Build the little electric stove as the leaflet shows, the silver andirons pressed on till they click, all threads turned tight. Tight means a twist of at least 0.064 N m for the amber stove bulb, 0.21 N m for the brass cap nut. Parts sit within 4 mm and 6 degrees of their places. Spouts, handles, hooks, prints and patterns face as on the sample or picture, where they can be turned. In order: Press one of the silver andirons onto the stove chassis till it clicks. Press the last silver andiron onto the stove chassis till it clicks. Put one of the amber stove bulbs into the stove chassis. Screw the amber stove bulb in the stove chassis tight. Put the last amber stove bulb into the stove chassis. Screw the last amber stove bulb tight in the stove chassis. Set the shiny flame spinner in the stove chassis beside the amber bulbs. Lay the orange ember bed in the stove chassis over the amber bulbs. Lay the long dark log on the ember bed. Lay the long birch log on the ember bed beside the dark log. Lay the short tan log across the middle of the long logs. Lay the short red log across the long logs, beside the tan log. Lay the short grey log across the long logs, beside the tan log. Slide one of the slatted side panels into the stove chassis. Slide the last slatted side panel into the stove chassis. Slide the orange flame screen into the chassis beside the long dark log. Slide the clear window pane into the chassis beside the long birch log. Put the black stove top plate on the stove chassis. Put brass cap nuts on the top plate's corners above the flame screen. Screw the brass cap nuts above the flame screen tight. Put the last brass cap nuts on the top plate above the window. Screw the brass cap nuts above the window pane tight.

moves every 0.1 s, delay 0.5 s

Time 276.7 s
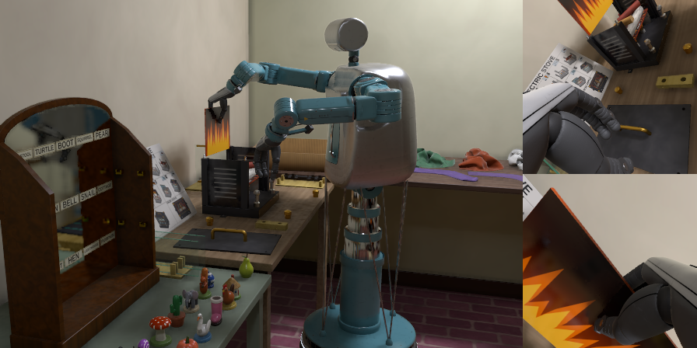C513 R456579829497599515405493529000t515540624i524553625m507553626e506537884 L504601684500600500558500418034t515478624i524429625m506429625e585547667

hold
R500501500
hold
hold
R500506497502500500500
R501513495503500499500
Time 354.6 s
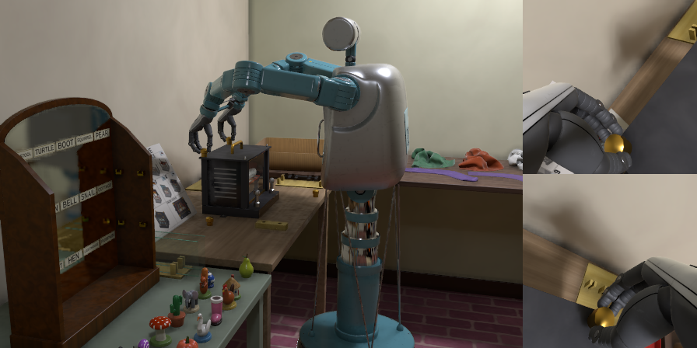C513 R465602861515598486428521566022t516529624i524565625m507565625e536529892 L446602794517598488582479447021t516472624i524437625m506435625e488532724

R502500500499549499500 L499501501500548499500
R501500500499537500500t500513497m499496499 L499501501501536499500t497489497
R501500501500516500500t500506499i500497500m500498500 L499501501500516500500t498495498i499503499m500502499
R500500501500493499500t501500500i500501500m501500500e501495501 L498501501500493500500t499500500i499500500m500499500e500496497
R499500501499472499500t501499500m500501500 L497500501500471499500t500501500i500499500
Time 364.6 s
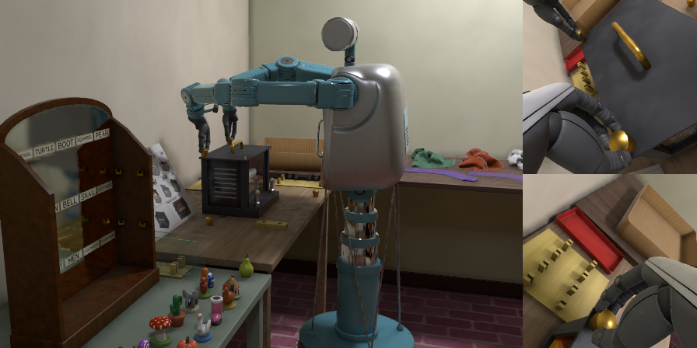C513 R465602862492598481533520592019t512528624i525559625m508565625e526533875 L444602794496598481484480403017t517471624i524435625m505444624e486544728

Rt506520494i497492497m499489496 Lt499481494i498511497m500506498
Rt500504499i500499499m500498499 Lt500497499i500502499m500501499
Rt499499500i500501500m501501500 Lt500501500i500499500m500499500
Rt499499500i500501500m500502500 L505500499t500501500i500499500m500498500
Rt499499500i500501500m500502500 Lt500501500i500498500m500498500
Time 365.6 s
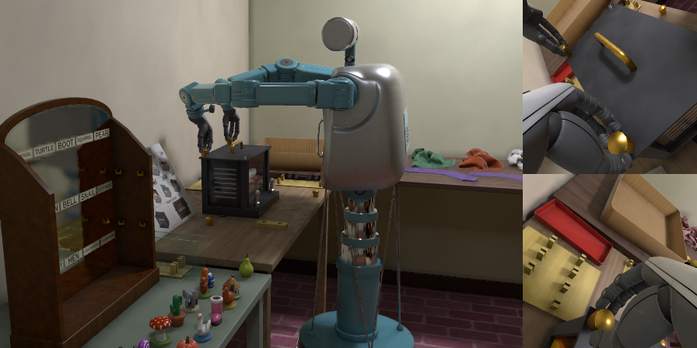C513 R466602862490598482547521586024t513525624i526562625m508566625e525534873 L445602794493598481469480407022t517474624i524433625m504441624e486545731

R499500501500495500500 L499500500500495500500m501500501
R498500501500483500500e504491505 L497500500500483500500
R496499501500473500500i500499500 L496500500500472500500
R496499501500468500500 L496499500500468500500e501489486
R497500501500472500500t501504500i500496500m500496500 L496500500500472500500t500496500i499505500m500505500
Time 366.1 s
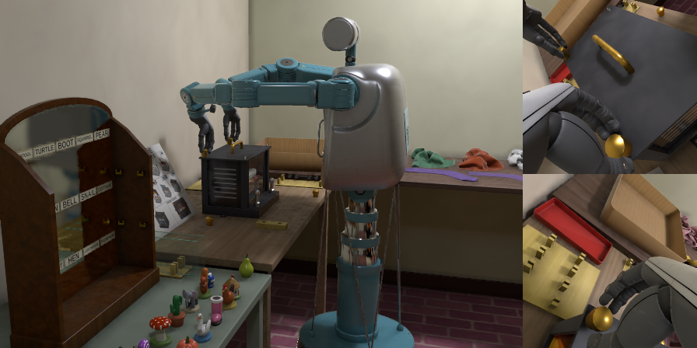C513 R466602861490598482547521586035t514521624i524572625m507570625e525534873 L446602794493598480469479407035t516479624i524429625m506428625e486545731

R499500501500484500500i500496500m500495500 L498500501500484500500
R499500500t500504500i500496500 Lt500496500i500505500m500505500
Rt500499500i500496500m500495500 Lt500499500i500505500m500505500
Ri500496500m500498500 Lt500501500i500501500m500505500
Ri500496500m499500500 L500500500m500506500
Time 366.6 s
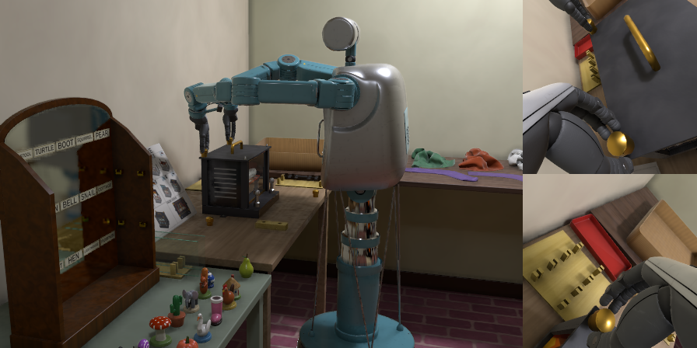C513 R465602862498598479511521597033t515522624i523571625m507570625e526531876 L445602794501598479506479402033t515478624i524429625m506429625e487543726

Ri500495500m500501500 Lm500506500
Ri500495500 Lm500506500
Rt500503500i500499500m500498500 Lt501490498i499505498m500504497
Rt502518496i499493497m499491497 Lt502479495i499511497m499509495
Rt502525493i498489496m499488495 Lt503469489i498516495m499514492
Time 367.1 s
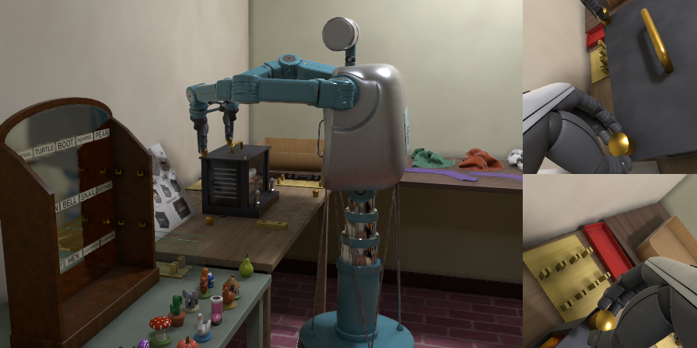C513 R465602862500598479503521598026t515524624i523564625m507565626e527530878 L444602794503598479514479403025t515476624i524434626m506438626e487541725

Rt502524492i498488495m499488494 Lt502473491i498514496m499512494
R501500500500503500500t502525491i498487495m500487494 L501500500500503500500t503472490i497517495m500512495
R502500500500508500500t502527490i498485495m500485494 L502500500500508500500t502474491i497516495m500510496
R502500500500513500500 L502500500500513500500t502472490i498517495m500511495
R503500500500516500500t503530488i497485494m499484493 L503500500500516500500t503469487i497519493m499513493
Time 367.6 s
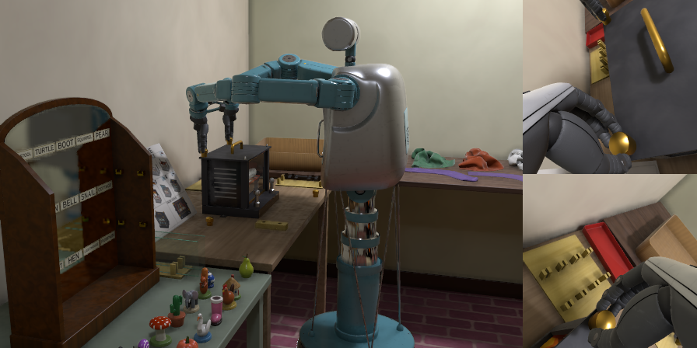C513 R465602862500598479503521598021t515527624i524561625m506565625e527530878 L444602794503598479514479403019t515473624i524435625m506442624e487541725

R503500500500516500500t504533486i496484493m498482492 L504500500500516500500t503465484i497521492m499514492
R503500499500516500500t504536483i496482492m498480491 L504500500499516500500t504464484m499515492
R504500499500516500500t505536484 L504500500499516500500i497522491
R504500499499516500500 L505500499499517500500
R505500498499516500500 L505500499499517500500
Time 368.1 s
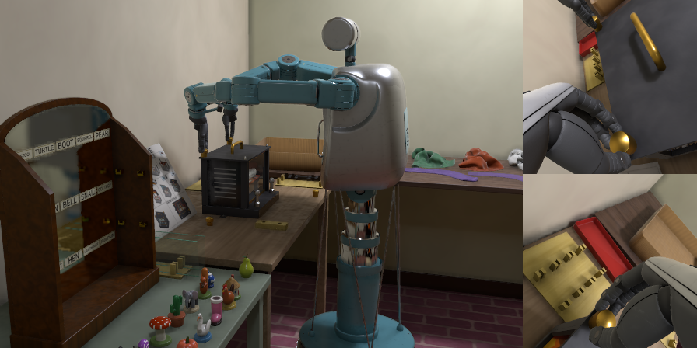C513 R465602862497598480515520597019t515528624i525559625m507564625e527531877 L444602794500598480502480402017t516472624i524436626m506443625e487542725

R505500498500516500500i495485494 L506500498499517499500
R505500497500513499500e498501493 L506500498499514499500e500499509
R505500497499508499500 L505500498499508500500
L505500497499504500500
Lt503464483m500513493
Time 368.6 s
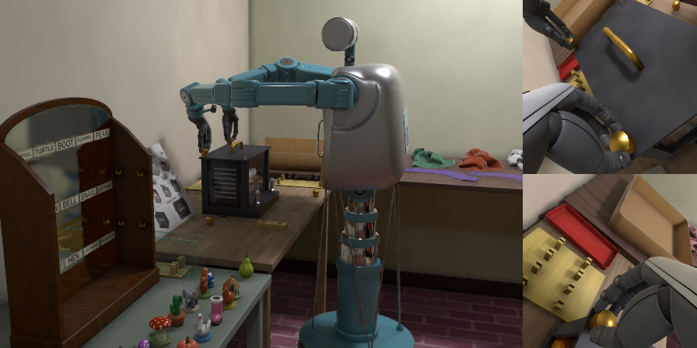C513 R465602862491598481542521589017t514528624i526557624m506564625e525534874 L444602795494598481475480405016t516471624i525436625m506444624e486545729

hold
Rt506532487i497486494m500483492 Lt501469487i496519493m499511494
Rt502514496i499494498m500493497 L506500497t500486496i498508498m499505498
Rt500499500i500501500m499500500 Lt499500500i500499500m499500500
Rm499501500 Lt500501500m500499500
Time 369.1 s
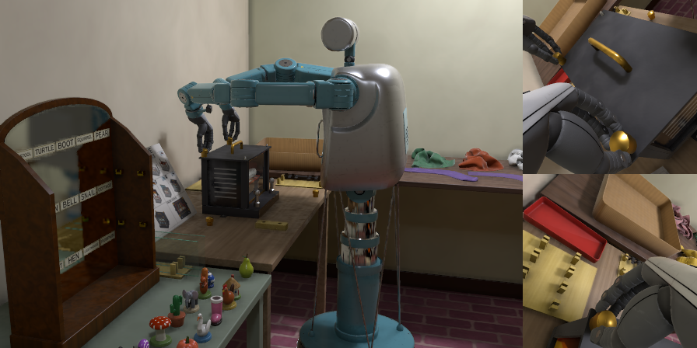C513 R465602862488598483555521581018t514528624i524558625m506564625e524534871 L444602795491598482461480410016t516471624i525436625m506444624e486545733

Rt500499500i499502500m500502500 Lt500501500i500498500m500498500
Rt499499500i499501500m500503500 Lt501501500i500498500m500498500
Rt499497499i499503499m500505500 Lt501504500i500496500m501495500
Rt500496499i499508499m500505500 Lt500506500i500494500m501487500
Rt501497500i499509499m500503500 Li499496500m501487500
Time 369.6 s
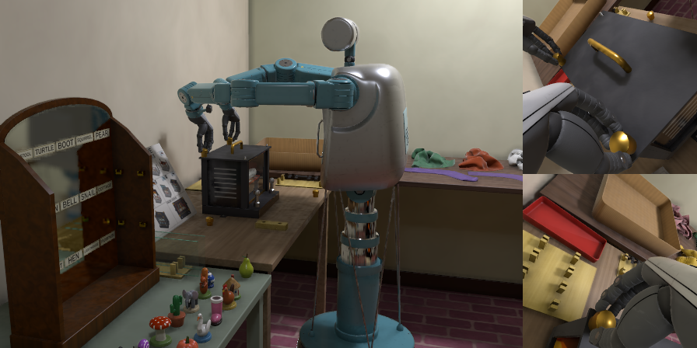C513 R465602862488598483555520581022t514526624i525560625m506565625e524534871 L445602795491598482460480410020t516473624i525434626m506443625e486545733

Rt501500501 Lt499501500i499499500m501489499
R499500501500499500500i500502501m501500500 L499500500500499500500t499499500i499501500m501498500
R498500502500485500500i500499501 L498500501500485500500t499498500m500502500
R497500502500468500500 L496500501500468500500
R496499501500458501500 L496499500500457500500e501489478
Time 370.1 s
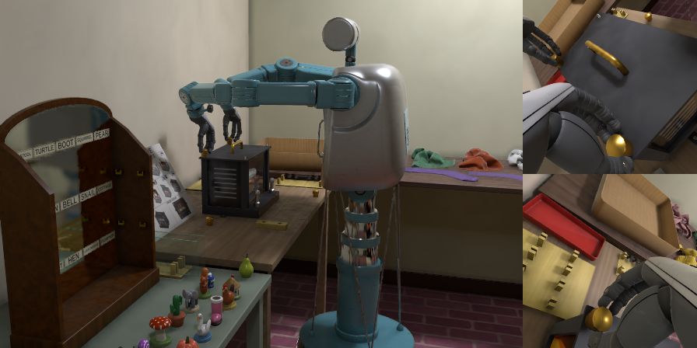C513 R466602861489598483555521581032t514522624i524568625m506571625e524535871 L446602794491598481460479411033t516478624i525429626m506433625e486545733

R496499500500456501500t500503500i500498500m500498500 L496499500500456500500t500499500i500502500e503485479
R497499500500469500500t500506500i500495500m500495500 L497499500501469500500t500495500i500506500m500504500
Ri500495500 L499500500501486500500
R499500500500498500500t500505500i500495500m500495500 Lt500495500i500506500m500504500
Rt501500500i500495500m500495500 Lt500501500i500506500m500504500
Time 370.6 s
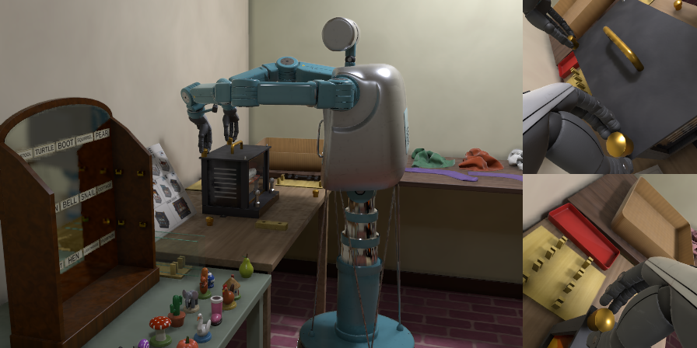C513 R465602862494598480529521593034t515523625i523571625m507571625e525533874 L445602794497598479488479403034t515478624i524429626m506428625e486544729

Ri500495500m499500500 Li500501500m500504501
R500501500500500500500i500494500m500501500 Lm500504500
Rt500506499i500498499m500497499 Lm500505500
Rt501521494i499492497m500490496 Lm500506500
Rt503531489i498487495m499485494
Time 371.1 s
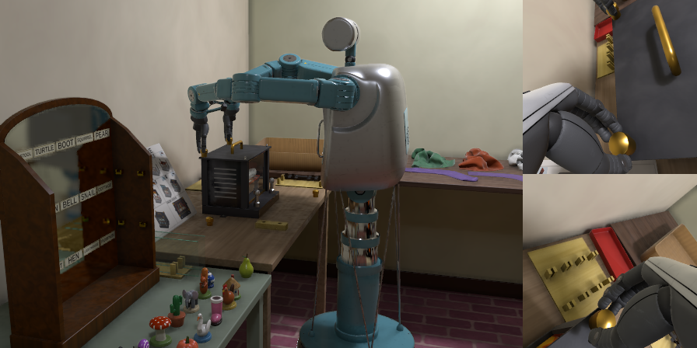C513 R465602862501598479494521598024t515527625i523565626m507566626e528530879 L444602794505598480523479405025t515474625i524434626m506433625e487540723

Ri498487495 Lt500496499i499504499m500501499
Rm499486494 Lt501484496i499509497m500506496
Rt503530488i497487495m499485494 Lt502477493i498513496m499509495
R501499501500505500500t503533486i497485494m499483493 L501500500500505500500t503472491i498515495m499512494
R502499501500511500500t504537483i497483493m499481491 L501500500500511500500t503474491
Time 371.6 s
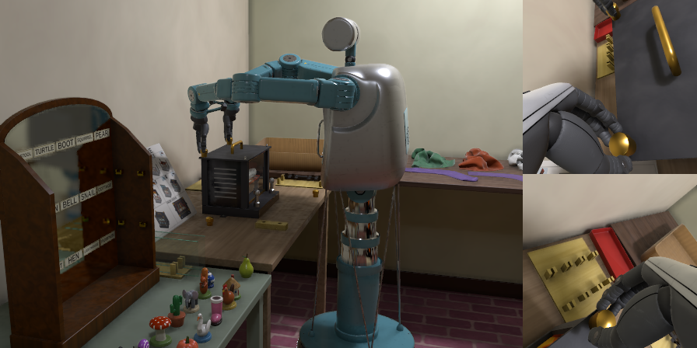C513 R464602862501598479494521598020t515528624i524561625m507565625e528530879 L444602794505598480523480405024t515476624i524434626m506440626e487540723

R503500501500514500500t505538482m500480491 L502500500500514500500t503472490i497517494m500511495
R504500501499515500500 L503500501499514500500t502469487i497519493m500512494
R504500501499515500500e496500493 L504500501499515500500t502465485i496522492m499513493
R504500500500515500500 L505500501499515500500t501464484m499514493
R505500500500515500500 L505500500500515500500i497523491
R505500500499516499500 L505500500500515499500t500464484
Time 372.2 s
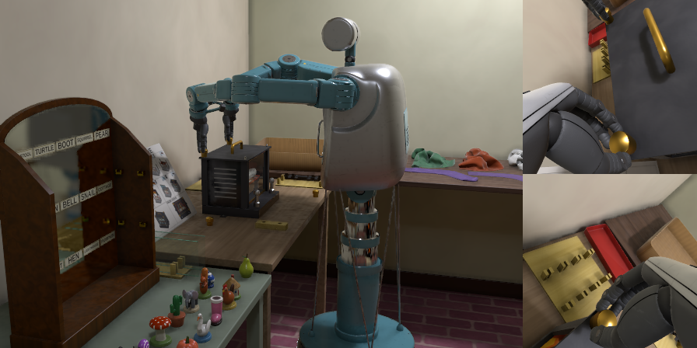C513 R464602862499598480503520598018t514529624i524560625m505565625e527531878 L444602794503598480514480403018t517472624i524436626m506442624e487541724

R506500499499516499500t510538482 L506500500499516499500
R506500499500515499500 L506500499499516500500
R506499499500511499500t512538482m497478490 L507500499499511500500
Lt499464484m500511494
R506500499499502500500t513539481
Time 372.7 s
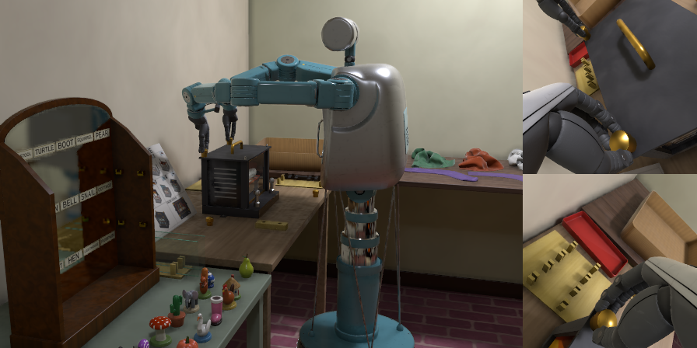C513 R464602862493598481527520594018t511529624i525559624m508566625e526531875 L444602794497598480489480403017t519471624i524435626m505444624e486543727

hold
hold
Rt509525492i497491497m497486495 L506500499499502499500t498477492i496514496m500506497
Rt501504499i499498499m499497499 Lt500496499i499502499m500501499
Rt500499500i500501500m500501500 Lt500501500i500499500m500499500
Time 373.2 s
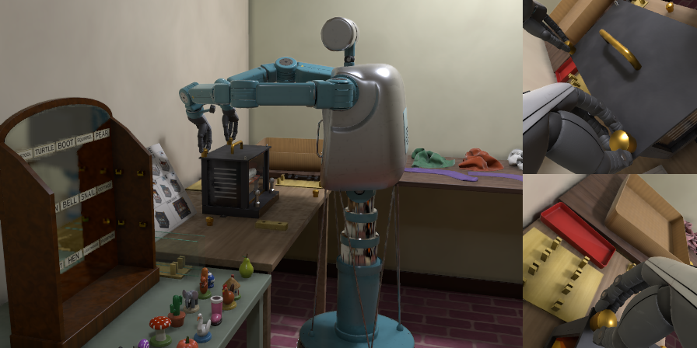C513 R465602862491598482543520588018t510529624i525558624m509566625e525533872 L444602794494598481473480406016t518471624i526435626m505445624e486545730

Rt500499500i500501500m501502500 Lt500501500i501499500m500498500
Rt499500500i500501500m501503500 Lt500501500i501499500m500498500
Rt499499499i500501499m501503500 Lt501502500i501498500m500497500
Rt501495499i500508500m499507500 L505500499t500506500i500493500m501488501
Rt503495499i499510500m498504500 Lt499506500i499495500m501485501
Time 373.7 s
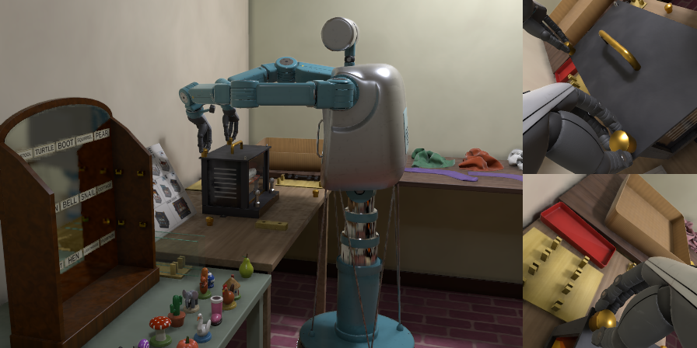C513 R465602862490598482543520588021t511527625i525560625m509566625e525533873 L444602794494598481473480406018t518472624i525434626m505444624e486545730

R500499499t504497500i498509500m497501500 Lt498504500i498498500m502486500
Rt503501500i498503500 Lt498499500m501495500
L499500500m500501500
hold
Lm500502500
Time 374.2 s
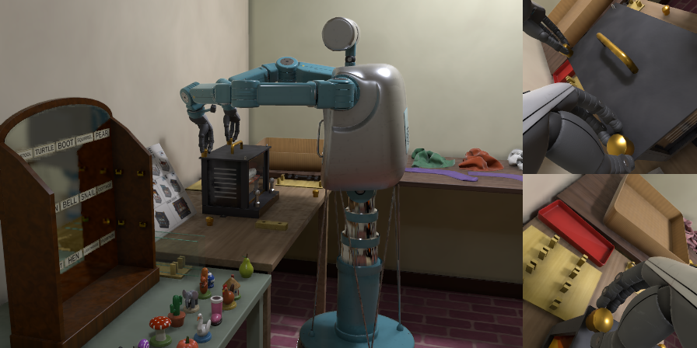C513 R466602862491598482544521588031t511523624i526566625m509572625e525533873 L446602794494598480472480406030t518477624i526429626m505435625e486545730

hold
hold
Rt500496500i500503500m500504500 Lt499504500i499497500m500496500
hold
hold
Lt500501500
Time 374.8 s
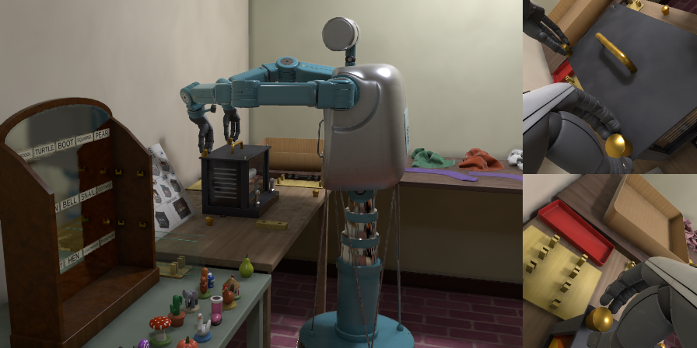C513 R466602861491598482544521587034t515523624i524571625m507571625e525533873 L446602794494598480472479406034t516478624i524429626m506429625e486545730

R500497500 L500497500
R500488500 L500488500
R503482500500496500500 L499480497500496500500e501486495
R509482500500487500500 L498475491500488500500
R515487500500478500500 L496477484500480500500t500501500i500499499m500499500
R517493499500473500500 L495485480500475500500
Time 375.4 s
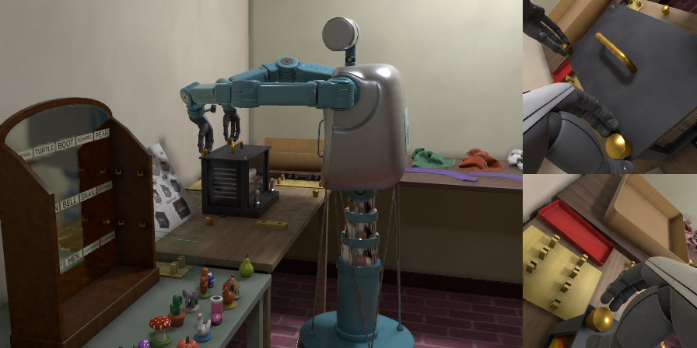C513 R466602861491598482544521587041t515519624i524574625m507575625e525533873 L446602794494598480472479406041t515481624i523426626m506425625e486545730

R518497498500471500500i500502500m500501500e517485524 L494494477500472500500i500499500
R519498499500471499500e518486523 L494499476500471500500
R519498499500471499500t501499501e518487521 L495503474500471500500
R519500499500471500500 L497512472500472500500e509495471
R519500498500471500500 L499523471500472500500
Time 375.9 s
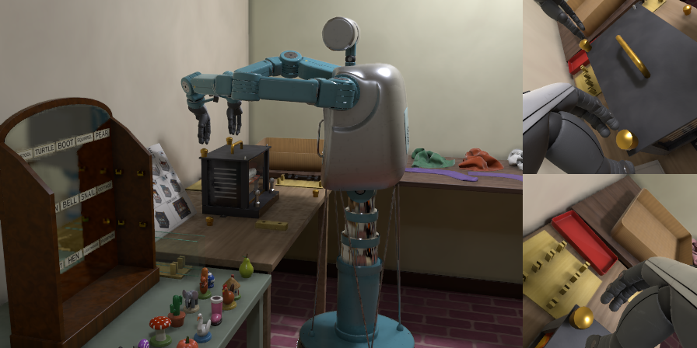C513 R470595861495598480524521595041t515519624i524574625m507575625e528527878 L445592790498598479491479403042t515482624i523425625m506424625e487539725

R519500498500471500500 L503535475500471500500
R519500498500471499500 L507544479500471499500
R519501499500471499500 L508547482500471500500
R518501499499471500500 L508547483500471500500
R518501498499471500500e521500519 L509547484501471500500e502513494
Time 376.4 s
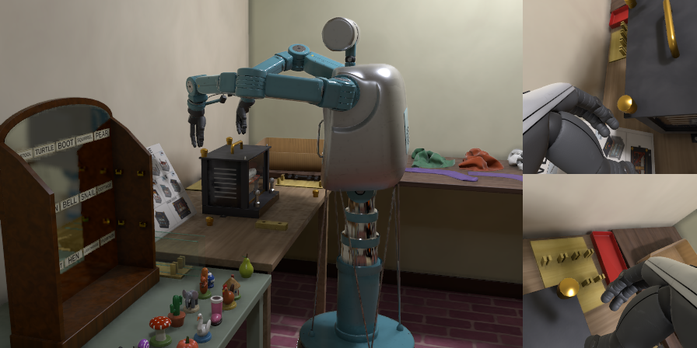C513 R480594861505598480472520594043t515518625i524576625m507576625e537520890 L443595776508598481540479411043t515482624i523425626m506424625e491535709

R519501498500471500500e521500518 L509547485501470500500e500515498
R519502498500471500500e521503517 L509547485500470500500
R519503498500471499500e521505517 L508548485500471500500
R518502499500471499500e521506516 L508547485500473500500
R518502498500471500500e521507515 L507542488500477501500
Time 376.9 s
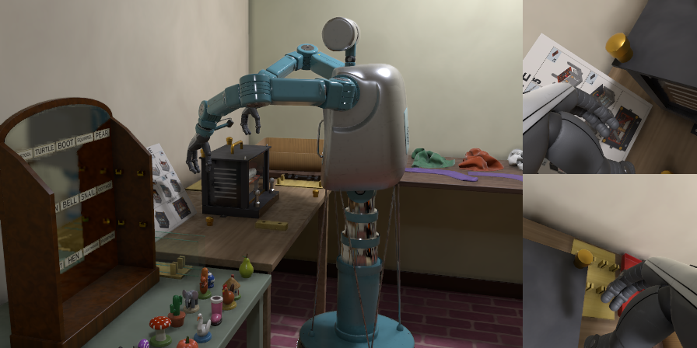C513 R491594860515598486429520567043t515518625i524576625m507576625e547520902 L447617766517598487579479443043t515482624i523425626m506424625e494540700

R519502498500470500500e521508514 L504533493500486501500
R519503498500470500500e520507512 L501522497500493500500
R518503498500471500500e519507511 L500511499
R518503497500471499500e517508510
R518504498500471499500e515508508
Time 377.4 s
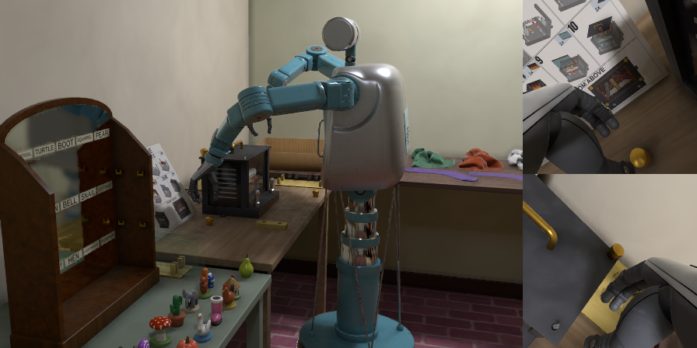C513 R501595860520598496405521522043t515518625i524576625m507576625e558521910 L451642758521598497597479488043t515482624i523425626m506424625e494550700

R517505498500470499500e514505507
R516505498500470500500
R516505497500471500500
R516507497500471500500
R516509497500470500500
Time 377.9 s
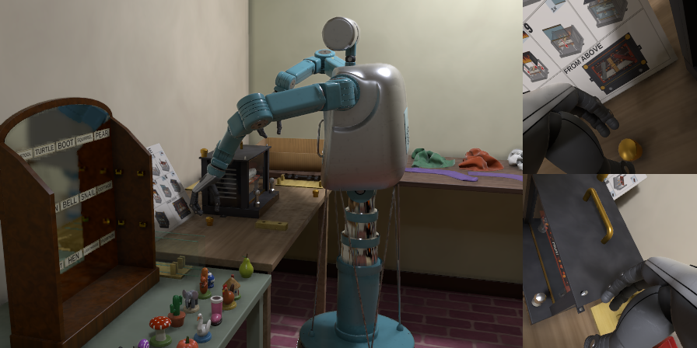C513 R510597859520598507407521470043t515518625i524576625m507576625e568525917 L452650757521598499598479497043t515482624i523425626m506424625e494556703

R516511498500470500500
R517514499500471499500
R518517499500471499500e498508501
R518518499500470500500e497506500
R519519499500470500500
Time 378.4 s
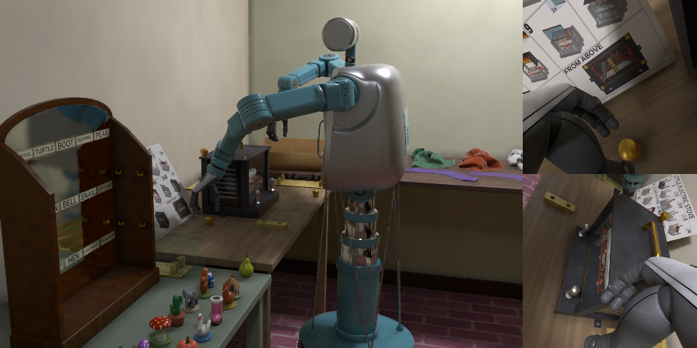C513 R519600858514598515435521427043t515518625i524576625m507576625e574529920 L452650757521598499598479497043t515482624i523425626m506424625e494557702

R519521499500470500500
R519522499500470500500
R520523499500471500500
R521524500500471500500e490508497
R521525500500471500500
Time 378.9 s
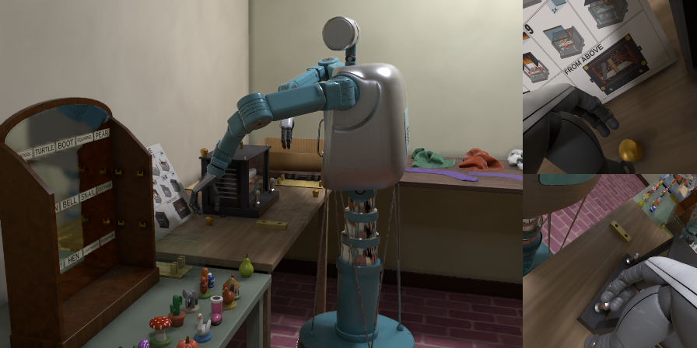C513 R528608857504598520481521404043t515518625i524576625m507576625e574534921 L452650757521598499598479497043t515482624i523425626m506424625e494556703

R521526500500470500500
R521527500500470500500e490519497
R521527501500471500500e491519497
R521527501500471500500e491520496
R521527500500471500500e491522495
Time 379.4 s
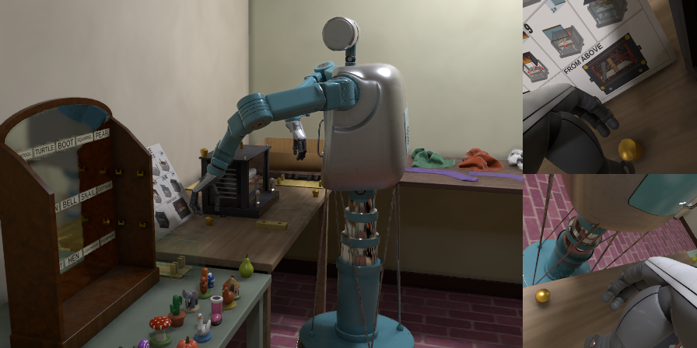C513 R538620857493598519532520408043t515518625i524576625m507576625e571539920 L452650757521598499598479497043t515482624i523425626m506424625e494556703

R521528500500471500500e490522494
R520529500500472500500e490523493
R518529501501476500500e493524493
R511526500500484500500e495520494
R505519500500492500500
